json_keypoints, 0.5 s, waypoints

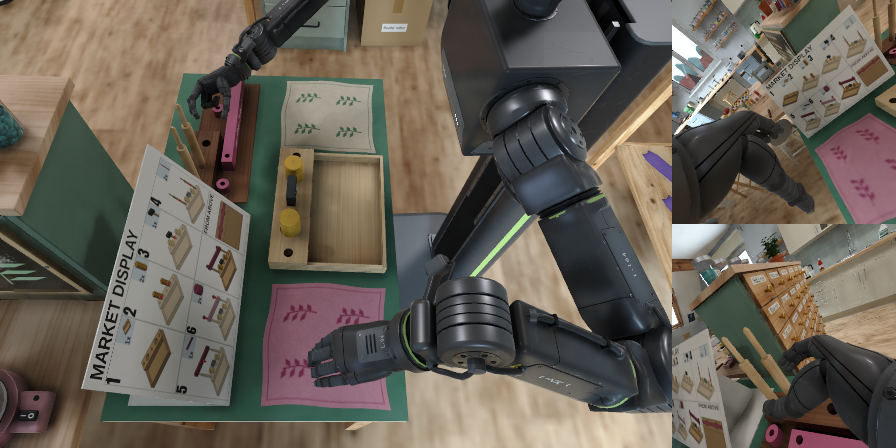R 609 -114 927, 7 93 -36, 100 -7 0, 48, tips 12 9 105, 20 69 105, 5 69 106, -9 34 55, -18 33 50. L 344 453 1085, 0 0 -100, -100 0 0, 81, tips 13 10 103, 18 -89 104, 3 -90 105, -11 -90 102, -24 -88 86. Base. Camera 397 559 1644, -6 -47 -88, -100 6 4
{"right": {"points": [600.2, -226.0, 969.7, 574.8, -111.7, 926.8, 642.5, -116.8, 927.0], "thumb": [12.1, 8.8, 104.6], "index": [20.4, 69.4, 105.4], "middle": [5.5, 69.3, 105.6], "ring": [-8.7, 33.9, 55.3], "little": [-17.8, 33.2, 49.5]}, "left": {"points": [343.9, 452.8, 1205.3, 293.4, 452.6, 1085.4, 394.0, 452.6, 1085.2], "thumb": [12.6, 10.4, 103.3], "index": [17.7, -89.1, 104.2], "middle": [3.4, -89.6, 105.2], "ring": [-10.5, -90.1, 102.1], "little": [-23.7, -87.9, 85.7]}, "base": [0.0, 0.0, 0.000]}

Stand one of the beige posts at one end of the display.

{"right": {"points": [641.1, -232.1, 945.5, 617.7, -111.5, 924.1, 685.6, -117.6, 924.2], "thumb": [12.1, 8.3, 104.6], "index": [20.4, 69.5, 105.4], "ring": [-8.8, 33.9, 54.6], "little": [-17.5, 33.2, 49.6]}, "left": {"points": [343.8, 453.2, 1205.2, 293.2, 452.8, 1085.3, 393.8, 452.7, 1085.1]}}
